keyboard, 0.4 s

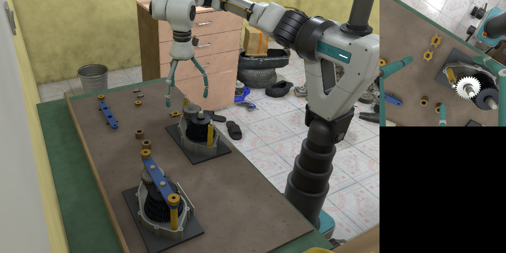R -19 573 1017, 0 100 1, 45 0 -89, 150, tips 0 -81 199, 71 41 200, -70 41 199. Base. Camera 1563, 1 57 82, 100 -1 0

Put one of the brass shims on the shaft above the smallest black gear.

> a15 f56 w31 x36 thumb 0 16 1 index -13 -8 0 middle 13 -8 0
